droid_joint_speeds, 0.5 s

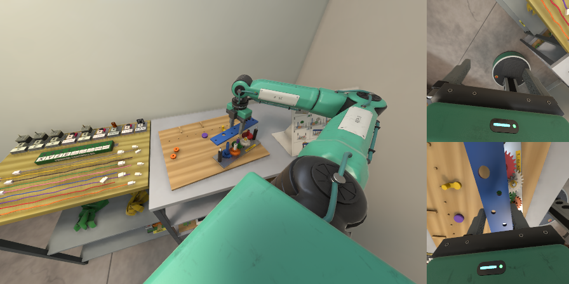R joints 99 95 -97 117 -90 92 119, 413 -528 142, 0 0 -100, -99 12 0, 51. L joints 110 57 -96 109 104 -98 52, 534 299 267, 0 0 -100, 0 -100 0, 110. Torso joints 633. Base. Head -46 44. Camera 112 -60 578, 50 -51 -70, -72 -70 0

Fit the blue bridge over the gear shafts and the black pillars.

[0.12, 0.14, -0.12, 0.14, -0.03, 0.01, 0.00, 0.62, 0.00, 0.00, 0.00, 0.00, 0.00, 0.00, 0.00, 0.00, 0.000, 0.000, 0.000, 0.000, 0.00, 0.00]
